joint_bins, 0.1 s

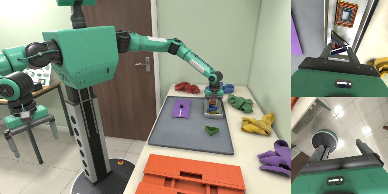R joints 14 86 -18 132 -95 90 -137, 382 -409 281, 0 0 -100, 0 -100 0, 110. L joints 64 68 -92 74 88 -61 -57, 552 593 61, 1 -1 -100, 89 45 0, 55. Torso joints 761. Base. Camera 1008 -503 640, -65 65 -39, 73 69 -7

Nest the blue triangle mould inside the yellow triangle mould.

128 128 128 128 128 128 128 255 126 127 128 127 128 130 128 124 128 128 128 128
